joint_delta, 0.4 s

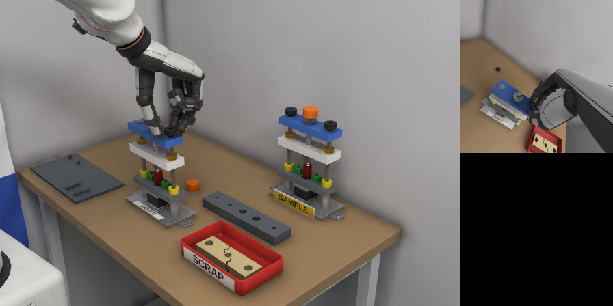R joints -6 -9 132 -24 25 18, 539 45 219, -1 -1 -100, 100 -8 -1, 28, tips 21 42 177, 33 91 178, 9 91 178, -14 57 94, -30 55 85. Torso joints 531. Base. Camera -166 -754 651, 67 61 -42, 66 -75 -1

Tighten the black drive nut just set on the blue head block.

R557504496839488034501t500501500m500500500r500500500l500500500 B500500500
